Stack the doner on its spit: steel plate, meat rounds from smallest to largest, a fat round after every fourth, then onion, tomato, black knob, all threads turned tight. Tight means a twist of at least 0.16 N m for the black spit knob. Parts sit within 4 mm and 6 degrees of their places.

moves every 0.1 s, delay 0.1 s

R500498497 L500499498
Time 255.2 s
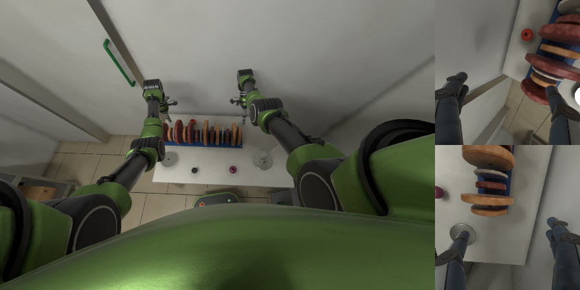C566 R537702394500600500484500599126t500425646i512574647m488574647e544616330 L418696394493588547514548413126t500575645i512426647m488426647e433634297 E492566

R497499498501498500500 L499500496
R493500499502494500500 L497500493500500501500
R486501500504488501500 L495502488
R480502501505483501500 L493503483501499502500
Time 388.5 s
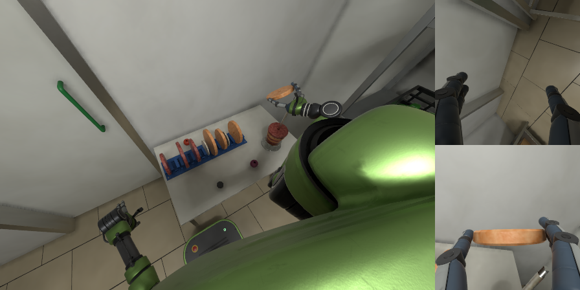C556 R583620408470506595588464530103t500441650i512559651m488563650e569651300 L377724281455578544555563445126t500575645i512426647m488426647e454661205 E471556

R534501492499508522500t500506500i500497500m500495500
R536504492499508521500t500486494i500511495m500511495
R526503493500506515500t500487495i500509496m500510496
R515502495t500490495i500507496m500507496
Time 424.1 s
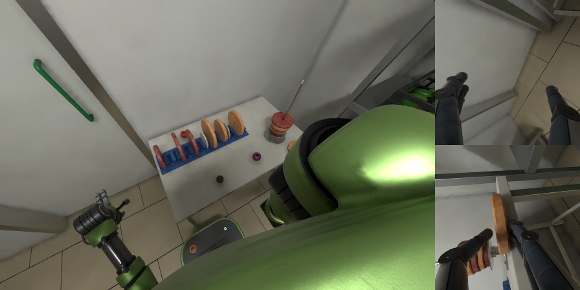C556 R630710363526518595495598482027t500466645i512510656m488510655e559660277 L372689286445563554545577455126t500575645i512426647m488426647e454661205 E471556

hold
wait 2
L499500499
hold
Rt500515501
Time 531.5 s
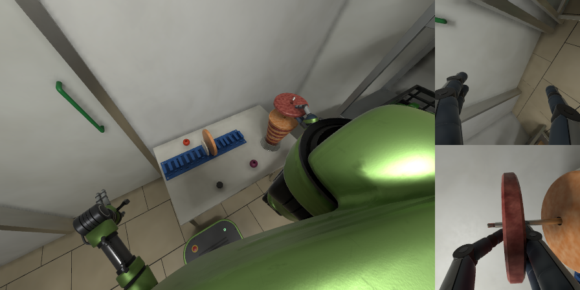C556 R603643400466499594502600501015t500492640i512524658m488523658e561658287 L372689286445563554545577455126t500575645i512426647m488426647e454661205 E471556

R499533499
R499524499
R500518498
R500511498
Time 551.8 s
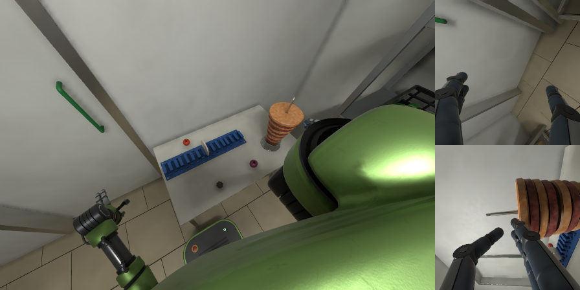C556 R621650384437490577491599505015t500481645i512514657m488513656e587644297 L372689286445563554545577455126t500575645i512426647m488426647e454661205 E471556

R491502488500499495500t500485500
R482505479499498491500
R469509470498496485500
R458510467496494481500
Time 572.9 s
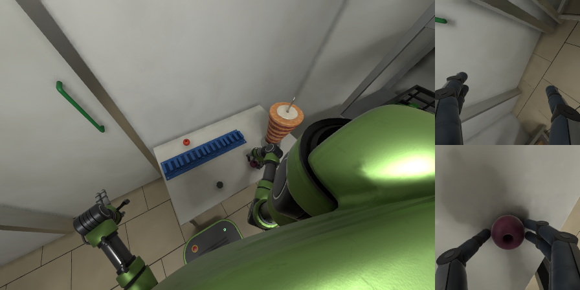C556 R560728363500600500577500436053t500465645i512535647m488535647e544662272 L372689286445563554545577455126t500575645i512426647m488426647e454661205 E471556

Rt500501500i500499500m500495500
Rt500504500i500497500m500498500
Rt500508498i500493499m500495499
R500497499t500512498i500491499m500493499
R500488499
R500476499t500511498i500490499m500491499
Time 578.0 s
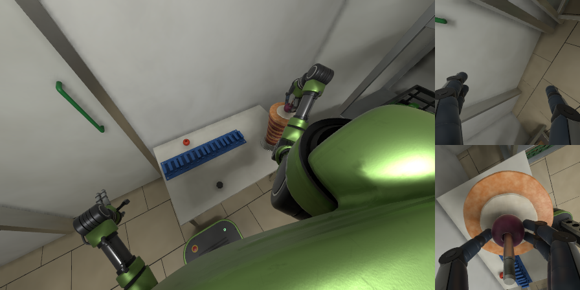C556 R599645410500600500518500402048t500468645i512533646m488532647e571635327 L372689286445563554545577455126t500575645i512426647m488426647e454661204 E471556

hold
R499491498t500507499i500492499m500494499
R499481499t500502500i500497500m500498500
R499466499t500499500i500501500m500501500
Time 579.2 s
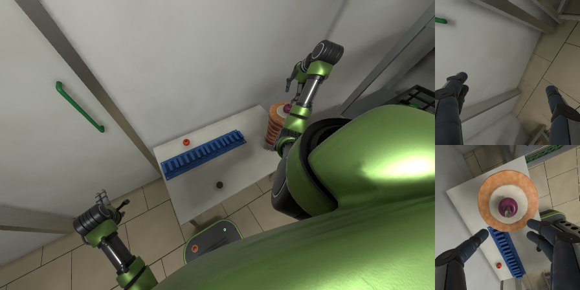C556 R586625408503600501531500405065t500459645i512541647m488540647e567630333 L372689286445563554545577455126t500575645i512426647m488426647e454661204 E471556

R435528489502482496500
R435529489502481497500
R435529489503481497500
R435529489503481497500
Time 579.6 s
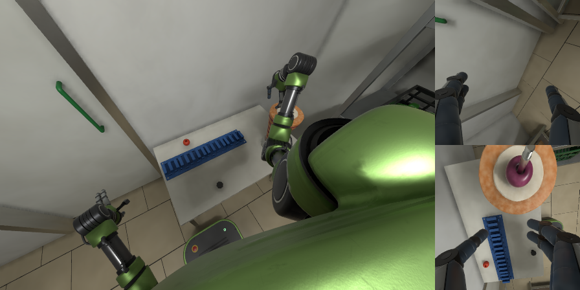C556 R567634405507600504548500412065t500458645i512541647m488540647e556639326 L372689286445563554545577455126t500575645i512426647m488426647e454661204 E471556

R435529489504481496500
R436529490505481496500
R436529491505481497500
R436529493506481497500
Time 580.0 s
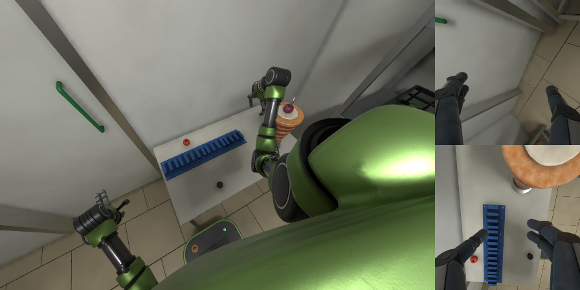C556 R546644402510599511566501425065t500458645i512541647m488540647e546647318 L372689286445563554545577455126t500575645i512426647m488426647e454661204 E471556

R435529494506481498500
R436529495507481498500
R436529496508482498500
R436530498508482498500
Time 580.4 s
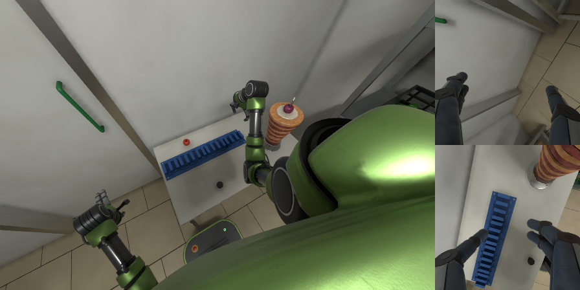C556 R522655401510597521582504443065t500458645i512541647m488540647e538652309 L372689286445563554545577455126t500575645i512426647m488426647e454661204 E471556

R436531500508483498500
R437532502509483498500
R438533503509484498500
R439534504510485498500
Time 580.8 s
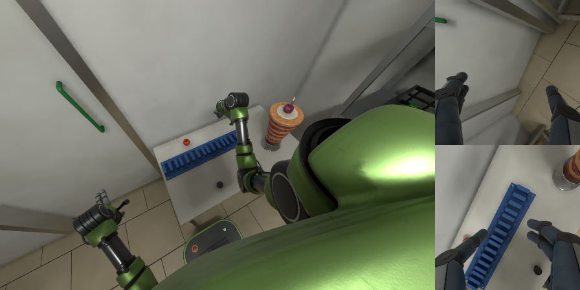C556 R504664401508595530591506458065t500458645i512541647m488540647e533654303 L372689286445563554545577455126t500575645i512426647m488426647e455661205 E471556

R439534505510485498500
R440535506510486499500
R440536507510486499500
R441537507511487498500
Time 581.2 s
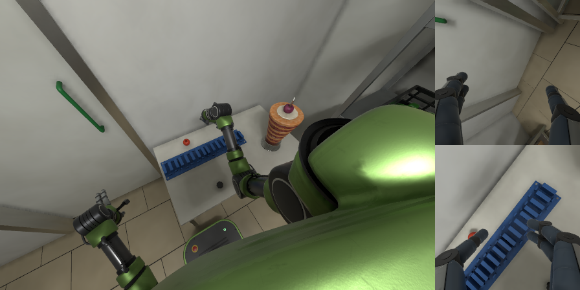C556 R484675403504591541597507475065t500458645i512541647m488540647e528655300 L372689286445563554545577455126t500575645i512426647m488426647e455661205 E471556

R441537507511487498500
R442538507512488497500
R443539507512488497500
R444541507512487497500
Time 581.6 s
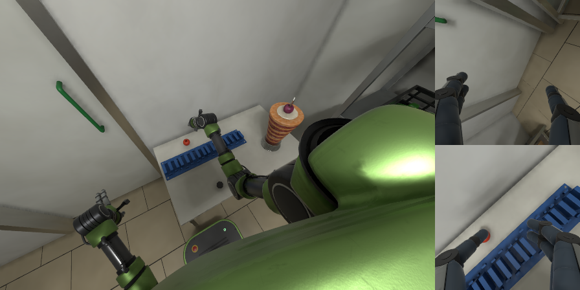C556 R464688406500585552599506490065t500458645i512541647m488540647e523654300 L372689286445563554545577455126t500575645i512426647m488426647e455661205 E471556

R445542506511486496500
R448543503510484496500
R454543499508483497500
R467540496505486498500
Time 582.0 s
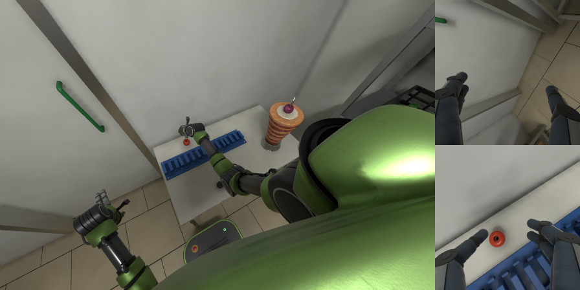C556 R445702408495578562600501507065t500458645i512541647m488540647e515650305 L372689286445564554545577455126t500575645i512426647m488426647e455661204 E471556

R481532496502490500500
R492520497
R499510498
R501502500500499500500
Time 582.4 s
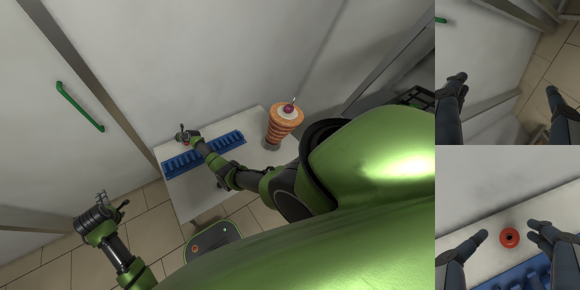C556 R438713406489577563598500518065t500458645i512541647m488540647e512647307 L372689286445564554545577455126t500575645i512426647m488426647e455661204 E471556

hold
hold
hold
R500510500
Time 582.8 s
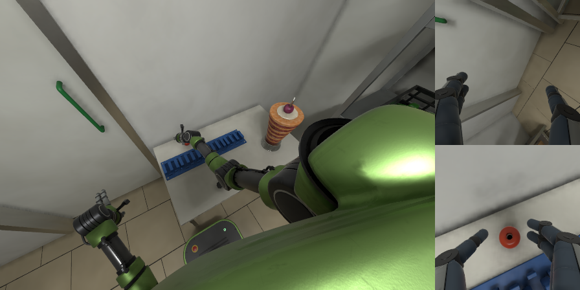C556 R438713407489577563598500518065t500458645i512541647m488540647e512647307 L372689286445563554545577455126t500575645i512426647m488426647e455661204 E471556

R501522501
R501533500
R502536500
R501531499
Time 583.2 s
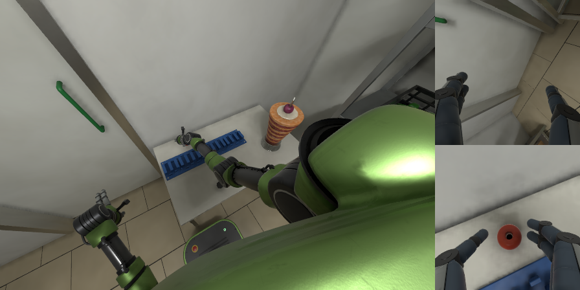C556 R438723407489577563598500518065t500458645i512541647m488540647e509644311 L372689286445563554545577455126t500575645i512426647m488426647e455661204 E471556

R501524499
R501514499
hold
R501501499
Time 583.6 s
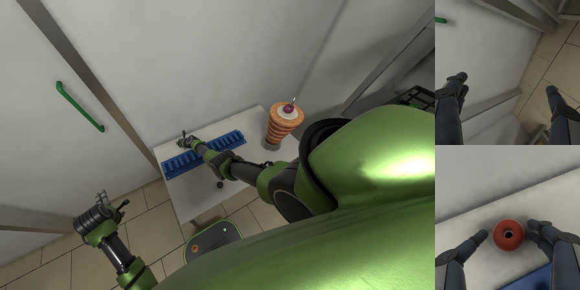C556 R438728407489577563598500518065t500458645i512541647m488540647e506639316 L372689286445563554545577455126t500575645i512426647m488426647e455661204 E471556

hold
hold
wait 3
R502498498
hold
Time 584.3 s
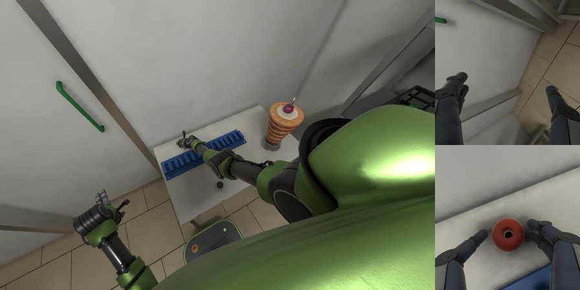C556 R439729407489577563598500518065t500458645i512541647m488540647e506639316 L372689286445563554545577455126t500575645i512426647m488426647e455661204 E471556

hold
hold
hold
Rt500504500i500496500m500496500
Rt500511500i500488500m500489500
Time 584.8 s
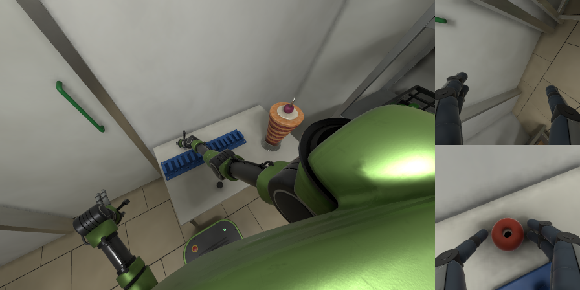C556 R439729407489577563598500518064t500459645i512540647m488540647e506640316 L372689286445563554545577455126t500575645i512426647m488426647e455661204 E471556

Rt500504500i500497500m500497500
Rt500502500i500498500m500498500
Rt500502500i500499500m500499500
Rt500505499i500495499m500495499
Rt500509499i500492499m500492499
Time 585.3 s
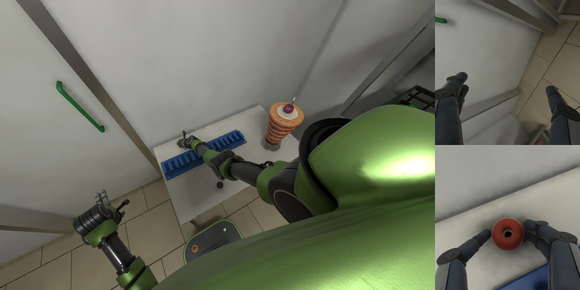C556 R439729407489577563598500518050t500466645i512534647m488534647e506640316 L372689286445563554545577455126t500575645i512426647m488426647e455661204 E471556

Rt500501500i500499500m500499500
Rt500502500i500499500m500497499
Rt500506499i500497500m500494499
R500496499t500509498i500494499m500492498
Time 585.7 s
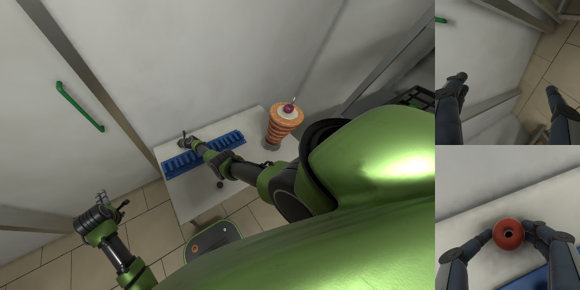C556 R439729407489577563598500518047t500468645i512531646m488532646e506640316 L372689286445563554545577455126t500575645i512426647m488426647e455661204 E471556

R500487499
R502475500500500501500t500509499i500493499m500490499
R511464502500503501500
R522457503500506502500
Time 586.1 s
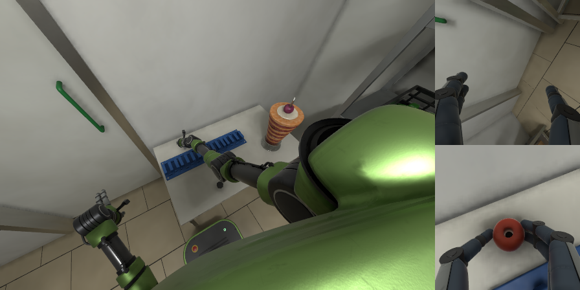C556 R439723407488577563598500518043t500470645i512529646m488531647e510644311 L372689286445564554545577455126t500575645i512426647m488426647e455661204 E471556

R538455506499510503500t500509498
R550456508499513504500
R558458509499515504500t500508498i500496499m500493498
R560458508499516504500t500507498
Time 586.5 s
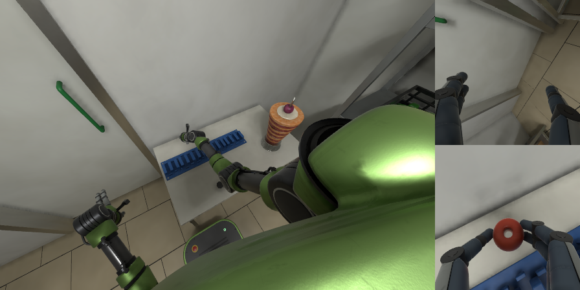C556 R453708410493577563600504505043t500470645i512529646m488531647e520652303 L372689286445563554545577455126t500575645i512426647m488426647e455661204 E471556

R560458506499516504500t500506499m500494499
R560457505500517503500
R560457504500517502500t500507499m500493499
R560456503500516501500t500508498i500495499
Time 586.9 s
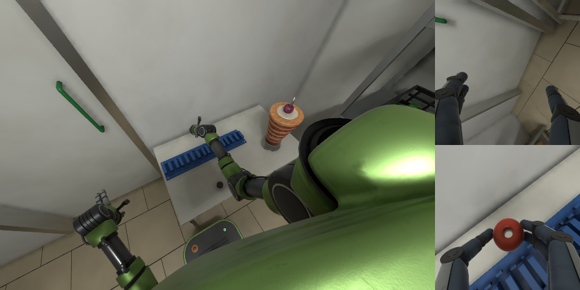C556 R471696412501578563599508489043t500470645i512529646m488531647e528656297 L372689286445563554545577455126t500575645i512426647m488426647e455661204 E471556

R559456503500516501500t500509498m500492498
R559456502500516500500
R558456501500517500500
R559455500500517499500
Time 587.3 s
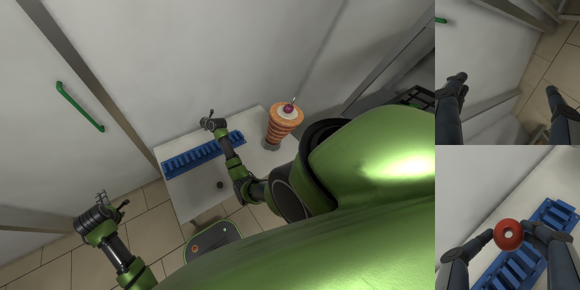C556 R490682413511578562595509471043t500470645i512529646m488531646e532657294 L372689286445563554545577455126t500575645i512426647m488426647e455661205 E471556

R558455500500517499500
R558454499500517499500
R558455499500517498500
R558455499500517498500
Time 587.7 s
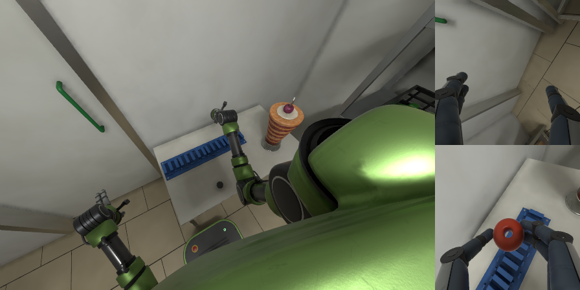C556 R510668413523578558588509454043t500470645i512529646m488531646e535657295 L372689286445563554545577455126t500575645i512426647m488426647e455661205 E471556

R558455499500518497500
R558455498499518497500
R558454498499518496500
R558454498498518496500
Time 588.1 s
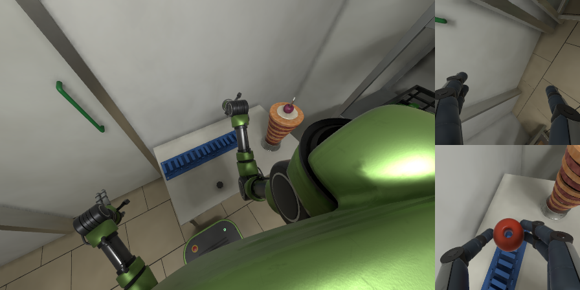C556 R529653413536578552577507437043t500470645i512529646m488531646e536655301 L372689286445563554545577455126t500575645i512426647m488426647e454661205 E471556

R558454498498519496500
R558454498498519497500
R558455498498519497500
R558455498497519497500
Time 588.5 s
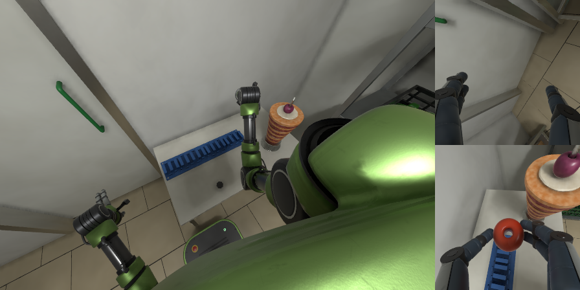C556 R549638412548577542563503422043t500470645i512529646m488531646e539651311 L372689286445563554545577455126t500575645i512426647m488426647e454661204 E471556

R559457498497519497500
R561458499497519497500
R563463498498519498500
R566469497499519499500t500506499i500497500m500492499
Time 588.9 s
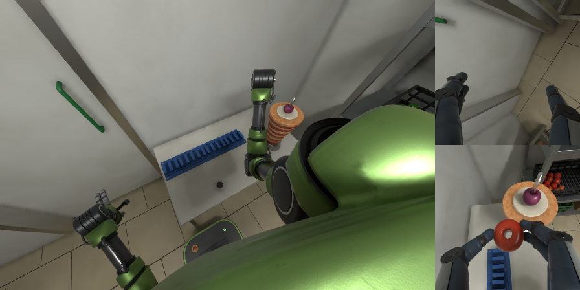C556 R569625412558577528545498411042t500471645i512528646m488531646e544643323 L372689286445563554545577455126t500575645i512426647m488426647e454661204 E471556

R567478495500518500500
R566485494501517500500m500493499
R556492493502514500500
R543496493503510500500t500505499i500498499m500494499
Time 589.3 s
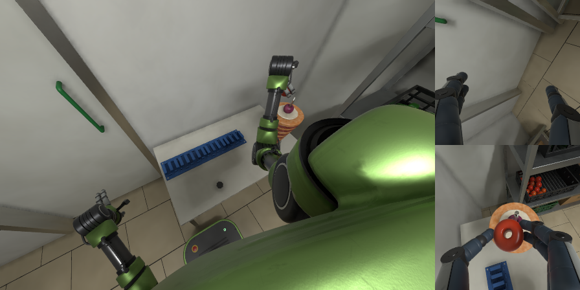C556 R591618411562577515525498403042t500470645i512528646m488531647e552638329 L372689286445563554545577455126t500575645i512426647m488426647e454661204 E471556

R526499494502506500500m500495499
hold
Rm500494499
Rt500506499i500497500m500493499
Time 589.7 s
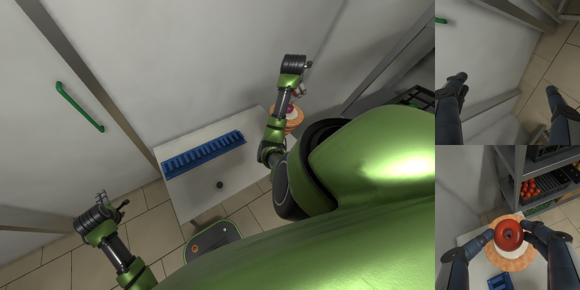C556 R600618410563577512518500402042t500470645i512528646m488531647e555638328 L372689286445563554545577455126t500575645i512426647m488426647e454661204 E471556

Rm500492499
Rt500507499
hold
Rt500506499i500497499m500493499
R498498498t500505499m500494499
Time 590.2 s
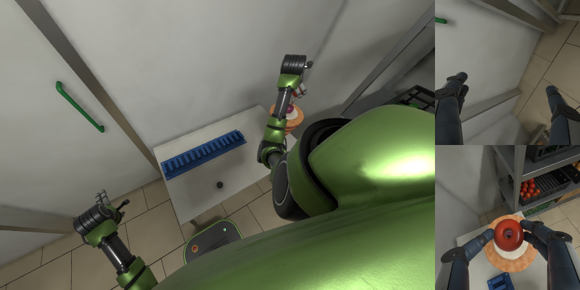C556 R600618410563577512518500402042t500471645i512528646m488531647e555638328 L372689286445563554545577455126t500575645i512426647m488426647e454661204 E471556

Rt500504499i500498499m500495499
Rt500503499
R499499498i500499500
Rt500505499i500498500m500494499
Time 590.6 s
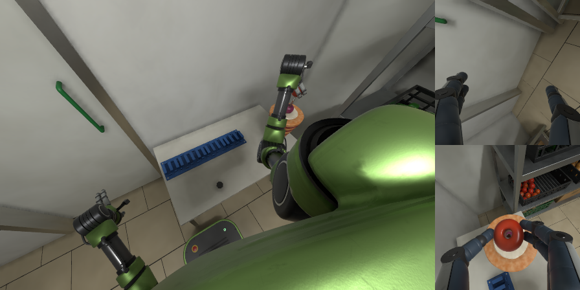C556 R599618410563577512518500402043t500470645i512528646m488531647e555638328 L372689286445563554545577455126t500575645i512426647m488426647e454661204 E471556

Rt500507499i500497500m500492499
Rt500508498i500496499
R500502499
R500509499t500507499
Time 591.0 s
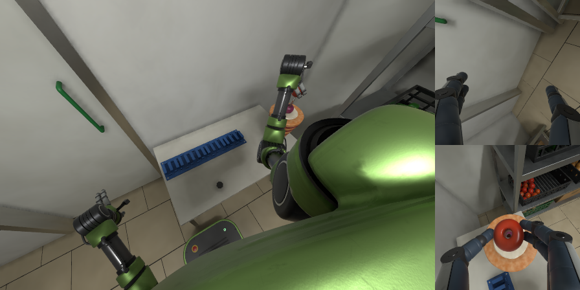C556 R599618410563577512518500402042t500470645i512528646m488531647e555638328 L372689286445563554545577455126t500575645i512426647m488426647e454661204 E471556

R500516499
R500520499t500505499i500497499
R500521499i500498500m500494499
R499521498t500504499m500495499
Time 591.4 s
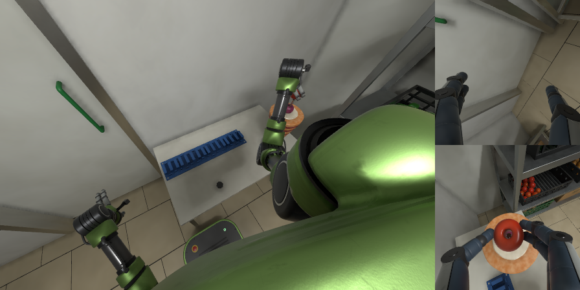C556 R599623410563577512518500402042t500470645i512528646m488531647e554641325 L372689286445563554545577455126t500575645i512426647m488426647e454661204 E471556

R499520498i500499500
R499520498m500494499
R500519498
R500519499t500505499i500498500
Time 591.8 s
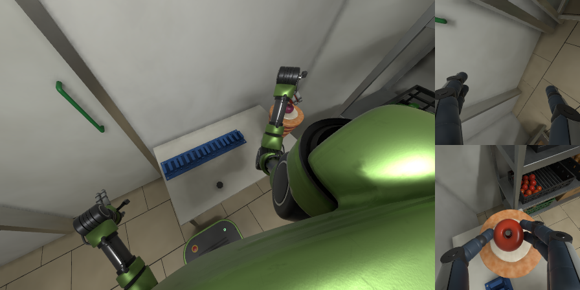C556 R599630410563577512518500402043t500470645i512528646m488531647e554644321 L372689286445563554545577455126t500575645i512426647m488426647e454661204 E471556

R500515498m500493499
hold
R499503498
hold
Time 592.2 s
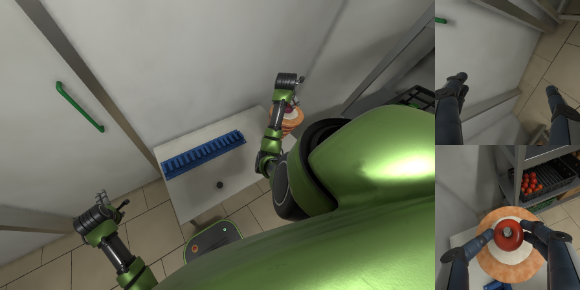C556 R600635410563577512518500402043t500470645i512528647m488531647e553645319 L372689286445563554545577455126t500575645i512426647m488426647e454661204 E471556

hold
R499491499t500504499m500495499
R500481499t500501500i500499500m500498500
R500465499t500499500i500501500m500501500
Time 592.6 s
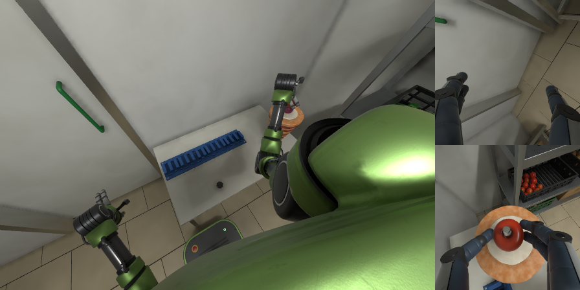C556 R599634410563577512518500402043t500470645i512528647m488531647e553645320 L372689286445563554545577455126t500575645i512426647m488426647e454661204 E471556

R498454497500499500500t500498500i500502500m500502500
R492451492498494501500t500497500i500504500m500503500
R483457486495488502500t500496500i500505500m500504500
R474476476493482503500t500493500i500509500m500506500
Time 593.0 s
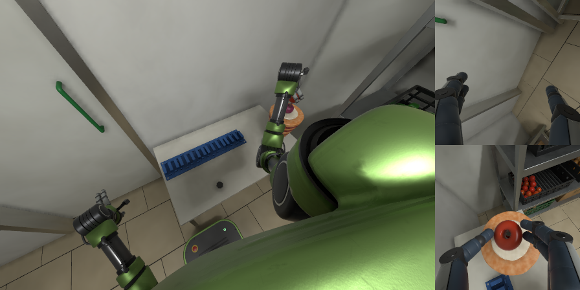C556 R598621409562577513522499402048t500467645i512531647m488534647e555639327 L372689286445563554545577455126t500575645i512426647m488426647e454661204 E471556

R466496468492479503500
R460516461492478504500t500495500
R457529458492478504500m500501499
R455537458492479504500
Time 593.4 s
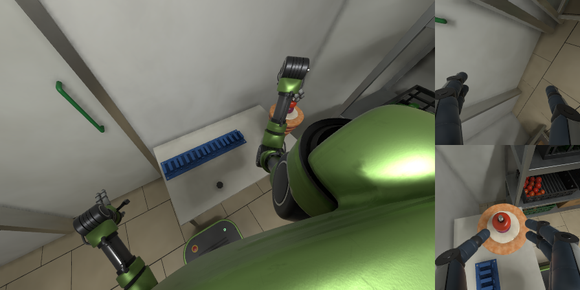C556 R587620399556580520544492410061t500461645i512538647m488539647e553644321 L372689286445563554545577455126t500575645i512426647m488426647e454661204 E471556

R455541459492481504500
R455543461492482505500
R455544461492482505500
R454545463492482505500
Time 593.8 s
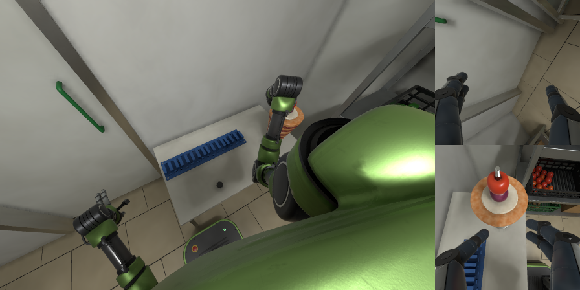C556 R573633386548584525563487423062t500460645i512539647m488539646e548653306 L372689286445563554545577455126t500575645i512426647m488426647e454661205 E471556

R454545463492481505500
R453544464492481505500
R454543464492481505500
R454543465491481505500
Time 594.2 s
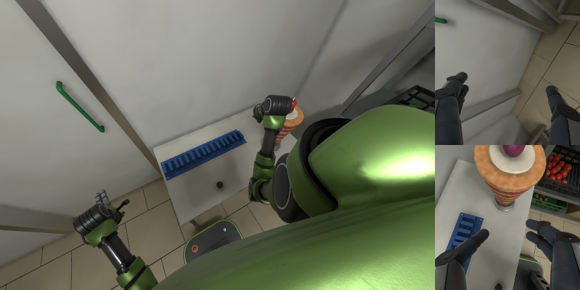C556 R557648375538589527578485440062t500460645i512539647m488539646e544659289 L372689286445563554545577455126t500575645i512426647m488426647e454661205 E471556

R454543466491481505500
R454544466491480505500
R454544465491480505500
R455544464490479506500
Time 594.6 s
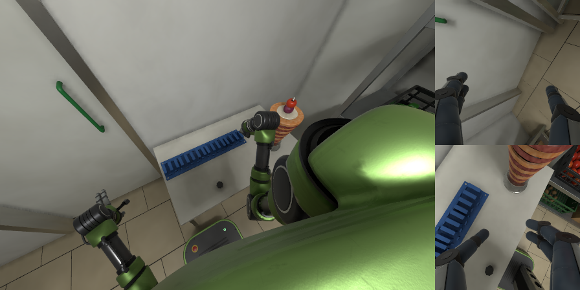C556 R540664362527593524592484463062t500460645i512539647m488539646e542662273 L372689286445563554545577455126t500575645i512426647m488426647e454661205 E471556

R456544464490479506500
R457544464490479506500
R458545463490479505500
R459545462490479505500
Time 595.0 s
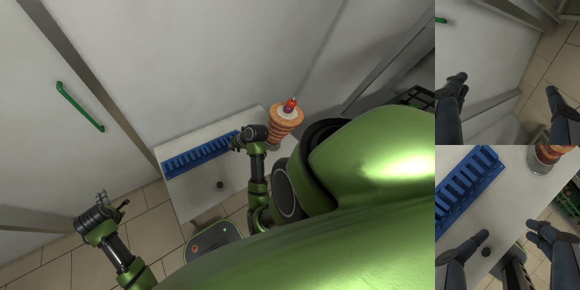C556 R525679350516597518598486488062t500460645i512539647m488539646e543662261 L372689286445563554545577455126t500575645i512426647m488426647e454661205 E471556

R461546461490479506500
R462546460490479506500
R464547460490479506500
R466547461490479506500
